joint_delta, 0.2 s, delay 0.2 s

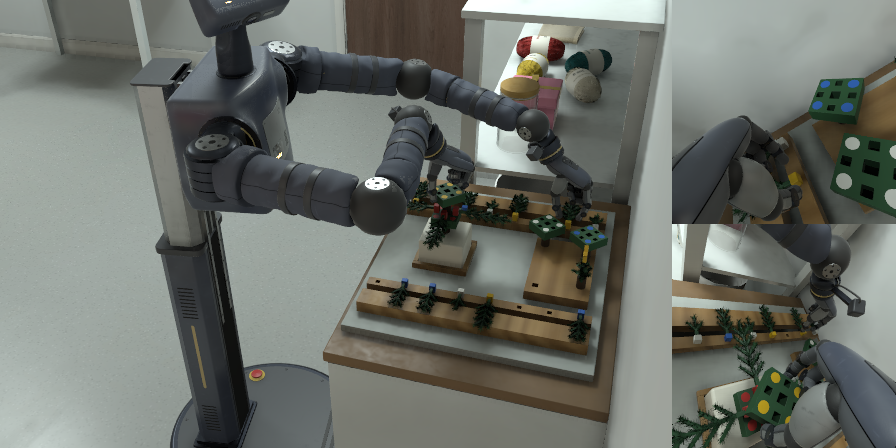R joints 91 22 -91 112 61 -68 60, 475 50 189, -3 -1 -100, 81 59 -3, 35, tips 15 11 124, 15 77 125, 7 45 63, -10 42 56, -22 42 51. L joints 76 26 -84 55 72 -45 26, 742 163 78, -2 -14 -99, -99 15 0, 15, tips 15 -25 124, 15 -68 125, 7 -43 74, -10 -40 66, -22 -39 60. Torso joints 727. Base. Camera 559 -1404 1100, -19 81 -56, 98 19 -5

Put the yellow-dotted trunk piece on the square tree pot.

R500500500500500500500485t500503500i500497500m500499501r500500500l500500500 L491496501490499509494494t500495500i500504500m500500499r500500500l500500499 B500500500
